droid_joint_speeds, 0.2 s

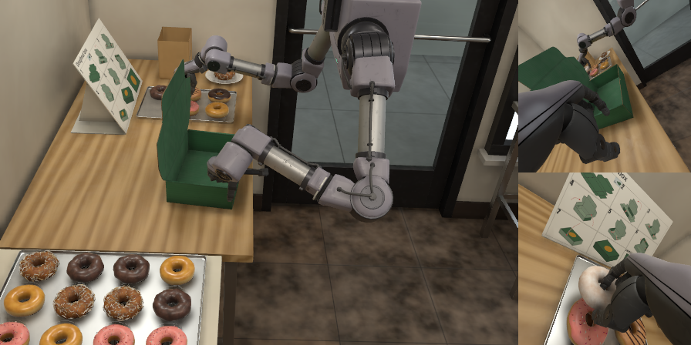R joints 9 18 94 4 -64 21, 545 -415 934, 7 -3 -100, 95 -31 8, 17, tips 15 24 124, 22 67 126, 5 44 67, -12 42 59, -27 39 54. L joints -7 46 126 86 -79 -52, 360 261 1004, 3 -17 -98, -16 97 -17, 30, tips 15 -16 124, 23 -77 126, 5 -44 74, -11 -40 66, -27 -37 60. Torso joints 559. Base. Camera 343 1507 1922, -4 -82 -57, -100 1 5

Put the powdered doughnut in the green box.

[-0.67, 0.09, 0.93, -0.14, -0.33, 0.43, 0.98, 0.000, 0.000, 0.000, 0.000, 0.000, 0.000, 0.000, 0.000, 0.000, 0.000, 0.000, 0.000, 0.000, 0.000, 0.000, 0.00, 0.00, 0.00, 0.00, 0.00, 0.00, 0.69, 0.000, 0.000, 0.000, 0.000, 0.000, 0.000, 0.000, 0.000, 0.000, 0.000, 0.000, 0.000, 0.000, 0.000, 0.000, 0.000, 0.000, 0.000, 0.00]
